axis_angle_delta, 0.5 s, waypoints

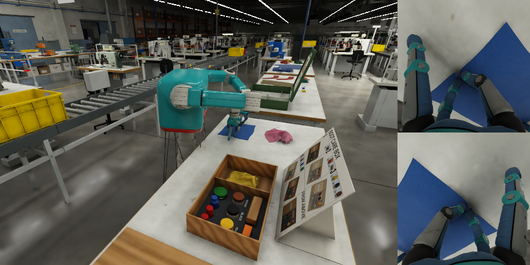R 308 20 21, 0 0 -100, -94 34 0, 0, tips 0 -4 124, 84 0 118, 0 10 124, -80 0 119. L 389 243 20, 0 0 -100, 94 -34 0, 0, tips 0 3 124, 84 0 118, 0 -10 124, -84 0 118. Base. Camera 220 -1206 616, -10 90 -43, 99 11 -1

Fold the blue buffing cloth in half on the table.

right position: 0.1 -0.1 4.1; rotation: -0.80 0.37 -0.48 0.1; gripper: 0.0; thumb: 0.0 1.5 -0.9; index: -0.7 0.0 0.3; middle: 0.0 -2.0 -1.2; ring: 0.4 0.0 0.2
left position: 0.1 -0.1 4.1; rotation: 0.80 -0.58 -0.13 0.2; gripper: 0.0; thumb: 0.0 -1.4 -0.9; index: 0.0 0.0 0.0; middle: 0.0 2.0 -1.2; ring: 0.6 0.0 0.3
base: 0.0 0.0 0.0
